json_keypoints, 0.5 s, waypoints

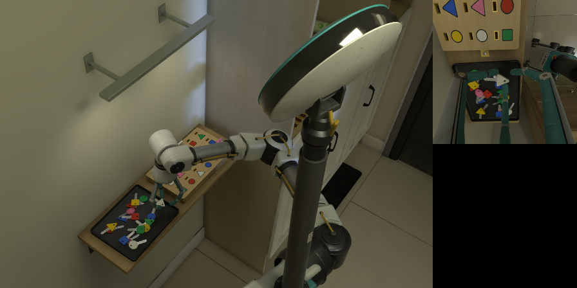R 578 0 57, 1 4 -100, -96 28 0, 34, tips 0 -23 199, 19 11 199, -20 13 200. Base. Camera -318 538 1514, 51 -43 -74, -62 -78 3
{"arm": {"points": [577.5, -4.8, 176.9, 604.2, -7.4, 56.9, 552.7, 7.6, 57.1], "thumb": [0.0, -23.5, 199.5], "index": [19.1, 10.9, 199.1], "middle": [-20.4, 13.0, 199.8]}, "base": [0.0, 0.0, 0.000]}

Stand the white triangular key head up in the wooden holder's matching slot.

{"arm": {"points": [550.8, -60.8, 174.3, 565.0, -85.6, 55.1, 554.0, -36.3, 54.2], "thumb": [0.0, -21.9, 198.6], "index": [18.4, 10.5, 198.3], "middle": [-18.5, 11.1, 198.6]}, "base": [0.0, -0.1, 0.000]}
